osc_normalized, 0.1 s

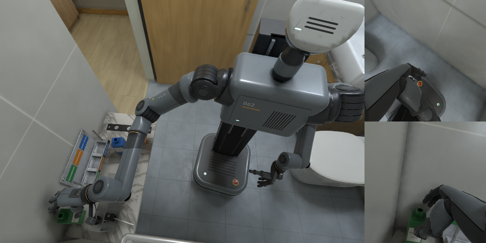R 598 -605 958, 48 -31 -82, 2 -93 37, 61, tips 17 8 124, 27 85 125, 6 86 125, -16 86 121. L 195 139 662, 11 -76 -64, -26 -64 72, 96, tips 17 13 122, 29 -106 123, 6 -107 125, -18 -107 121. Base. Camera 510 -174 1700, -46 -15 -87, -28 96 -2

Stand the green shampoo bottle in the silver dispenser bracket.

[0.041, -0.027, -0.051, 0.000, 0.000, 0.000, -0.28, 0.000, 0.000, 0.000, 0.000, 0.000, 0.000, 0.000, 0.000, 0.000, 0.000, 0.000, 0.000, 0.000, 0.000, 0.000, 0.000, 0.000, 0.000, -1.00, 0.000, 0.000, 0.000, 0.000, 0.000, 0.000, 0.000, 0.000, 0.000, 0.000, 0.000, 0.000, 0.000, 0.000, 0.000]
